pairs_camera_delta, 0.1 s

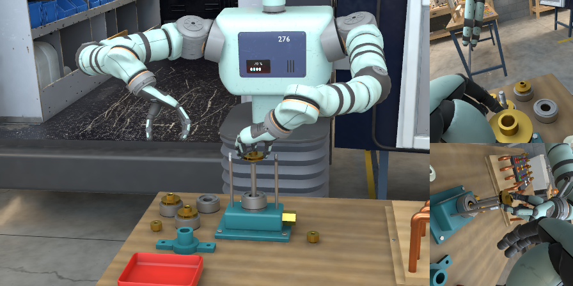R -108 -16 1416, 0 99 -11, 99 -1 -11, 63, tips 13 1 104, 18 77 105, 3 77 105. L 85 26 1420, 5 63 78, 100 -4 -3, 25, tips 12 -13 104, 12 -64 105, 5 -38 52. Base. Camera 673, -4 -95 -32

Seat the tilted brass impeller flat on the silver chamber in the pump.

R: position x=+0 y=+0 z=+0 grip=-1 thumb thumb_x=+0 thumb_y=+0 thumb_z=+0 index index_x=+0 index_y=+0 index_z=+0 middle middle_x=+0 middle_y=+0 middle_z=+0 | L: position x=-1 y=+2 z=+2 rotation rx=+2.3 ry=-0.1 rz=+0.1 grip=-15 thumb thumb_x=+1 thumb_y=-20 thumb_z=-4 index index_x=+3 index_y=+20 index_z=-5 middle middle_x=+0 middle_y=+0 middle_z=+0 | base forward=+0 left=+0 turn_left=+0.0
